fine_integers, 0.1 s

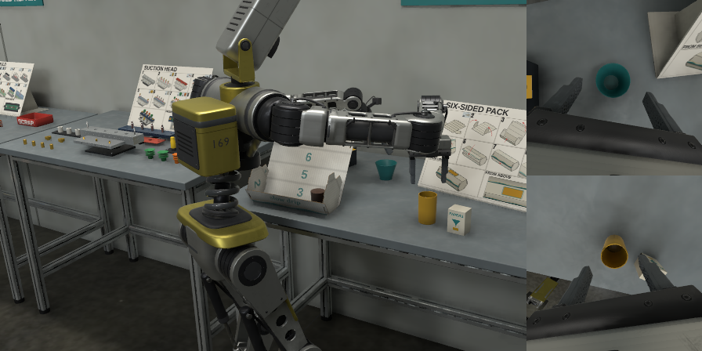R 516 -198 933, 0 0 -100, 82 -57 0, 74. L 641 153 921, 50 -4 -86, -8 -100 0, 97. Base. Camera -690 -1376 1545, 47 82 -33, 86 -51 -6
51583,-19760,93275,27840,14520,5,7435,64100,15340,92096,30070,-1223,8117,9743,0,0,0

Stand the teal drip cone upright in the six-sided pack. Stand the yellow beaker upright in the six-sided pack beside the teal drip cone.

51561,-19901,89397,27843,14528,-33,7435,65486,15212,88612,30081,-1202,8116,9743,-6,1,0
